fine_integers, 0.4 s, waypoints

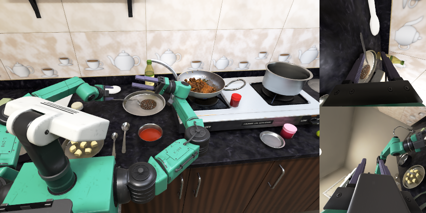R 481 -198 300, -12 94 31, 33 33 -88, 40. L 689 -48 112, 78 -34 -53, 54 -7 84, 50. Camera -240 -209 710, 79 -10 -61, -11 -99 2
48058,-19778,29962,-12169,-3167,-2163,4009,68901,-4824,11185,17333,13389,5836,4995

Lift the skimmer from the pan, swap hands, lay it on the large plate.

done
